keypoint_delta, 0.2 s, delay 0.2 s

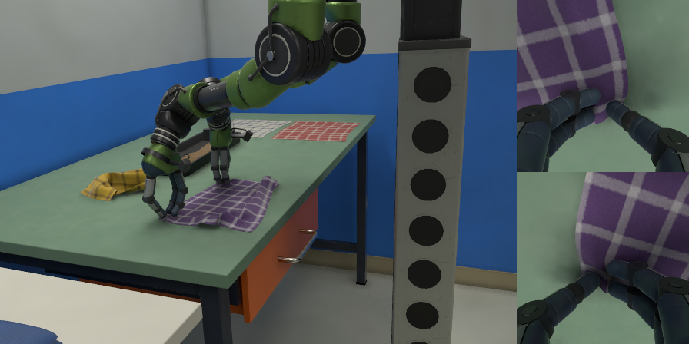R -112 387 1280, -1 100 0, -14 0 -99, 7, tips 0 -12 145, 12 13 146, -12 12 147. L -225 387 1047, 0 100 0, -68 0 -73, 8, tips 0 12 145, 12 -11 147, -12 -14 147. Base. Camera 1204, -1 28 96, 100 5 0

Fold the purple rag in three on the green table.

R500502498501501493503501507t500506500i500493500m500493500 L502502502506501505495501494t500492500i500508500m500506500 B500500500
